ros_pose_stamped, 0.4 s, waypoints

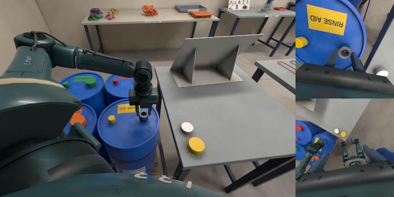R 414 46 478, 0 0 -100, 0 -100 0, 110. L 372 311 46, -1 0 -100, 70 -71 -1, 40. Base. Head 40 44. Camera 92 53 499, 55 46 -69, 64 -77 0
right_pose: {position: {x: 0.4138, y: 0.0459, z: 0.4777}, orientation: {x: -1.000, y: 0.000, z: 0.000, w: 0.000}}
right_gripper: {position: 0.1100}
left_pose: {position: {x: 0.3722, y: 0.3105, z: 0.0456}, orientation: {x: -0.925, y: -0.380, z: 0.002, w: 0.003}}
left_gripper: {position: 0.0401}
base: {forward: 0.0000, left: 0.0000, turn_left: 0.000}
head: {pan: 0.698, tilt: 0.767}

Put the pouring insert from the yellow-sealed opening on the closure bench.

left_pose: {position: {x: 0.3798, y: 0.2774, z: 0.0932}, orientation: {x: -0.915, y: -0.403, z: 0.002, w: 0.003}}
left_gripper: {position: 0.0338}
base: {forward: 0.0000, left: -0.0001, turn_left: 0.000}
